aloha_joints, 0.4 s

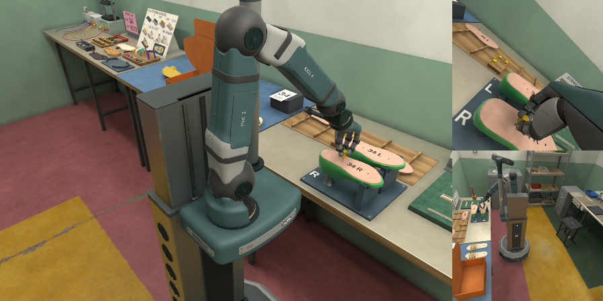R joints -81 -1 136 9 0, 109 420 150, 0 0 -100, 15 99 0, 5, tips 15 35 124, 24 54 126, 6 56 125. Torso joints 540. Base. Camera 558 -409 748, -65 52 -55, 64 77 -4
[-1.419, -0.023, 2.367, 0.154, 0.000, 0.05, 0.015, 0.035, 0.124, 0.024, 0.054, 0.126, 0.006, 0.056, 0.125, 0.540, 0.000, 0.000, 0.000]

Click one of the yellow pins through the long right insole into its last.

[-1.418, 0.005, 2.380, 0.113, 0.006, 0.00, 0.015, 0.039, 0.123, 0.023, 0.052, 0.125, 0.006, 0.052, 0.124, 0.540, 0.000, 0.000, 0.000]
